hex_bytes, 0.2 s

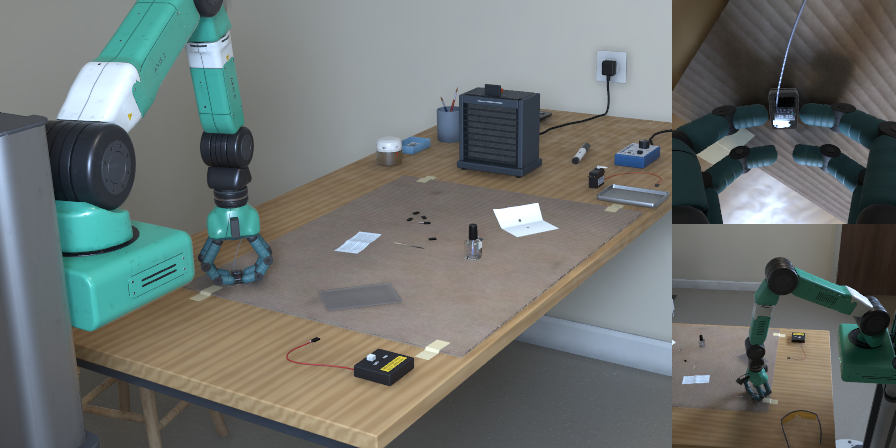R -208 749 1853, 0 100 0, 99 0 17, 23, tips 18 -19 131, 18 20 130, -18 14 128, -18 -14 128. Camera 752, -1 33 94, 100 4 0

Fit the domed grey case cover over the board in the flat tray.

800800800800800800D178008008008007E980080083381C8007CE81C
